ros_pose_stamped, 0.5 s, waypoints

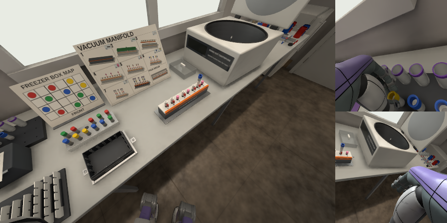R 358 -352 1114, 0 0 -100, 100 0 0, 96, tips 15 -12 123, 21 106 124, 4 106 125, -13 107 122. L 156 770 823, 0 0 -100, -2 -100 0, 12, tips 15 -34 124, 24 -61 125, 6 -61 125, -10 -40 65. Base. Head 12 54. Camera 174 15 1244, 57 12 -81, 21 -98 0
right_pose: {position: {x: 0.3580, y: -0.3518, z: 1.1141}, orientation: {x: -0.707, y: -0.707, z: 0.000, w: 0.000}}
right_gripper: {position: 0.0960}
right_thumb: {thumb_x: 0.0149, thumb_y: -0.0121, thumb_z: 0.1231}
right_index: {index_x: 0.0211, index_y: 0.1057, index_z: 0.1242}
right_middle: {middle_x: 0.0040, middle_y: 0.1063, middle_z: 0.1253}
right_ring: {ring_x: -0.0125, ring_y: 0.1067, ring_z: 0.1216}
left_pose: {position: {x: 0.1555, y: 0.7703, z: 0.8230}, orientation: {x: 1.000, y: -0.008, z: -0.002, w: 0.001}}
left_gripper: {position: 0.0123}
left_thumb: {thumb_x: 0.0152, thumb_y: -0.0336, thumb_z: 0.1242}
left_index: {index_x: 0.0238, index_y: -0.0607, index_z: 0.1252}
left_middle: {middle_x: 0.0060, middle_y: -0.0610, middle_z: 0.1250}
left_ring: {ring_x: -0.0098, ring_y: -0.0404, ring_z: 0.0649}
base: {forward: 0.0000, left: 0.0000, turn_left: 0.000}
head: {pan: 0.208, tilt: 0.948}

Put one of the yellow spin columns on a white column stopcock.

right_thumb: {thumb_x: 0.0149, thumb_y: -0.0120, thumb_z: 0.1231}
right_index: {index_x: 0.0211, index_y: 0.1056, index_z: 0.1243}
right_ring: {ring_x: -0.0126, ring_y: 0.1067, ring_z: 0.1216}
left_pose: {position: {x: 0.1745, y: 0.7389, z: 0.8679}, orientation: {x: 1.000, y: -0.030, z: -0.002, w: 0.001}}
left_gripper: {position: 0.0000}
left_thumb: {thumb_x: 0.0161, thumb_y: -0.0415, thumb_z: 0.1217}
left_index: {index_x: 0.0227, index_y: -0.0558, index_z: 0.1236}
left_middle: {middle_x: 0.0060, middle_y: -0.0570, middle_z: 0.1240}
left_ring: {ring_x: -0.0098, ring_y: -0.0404, ring_z: 0.0591}
head: {pan: 0.211, tilt: 0.947}
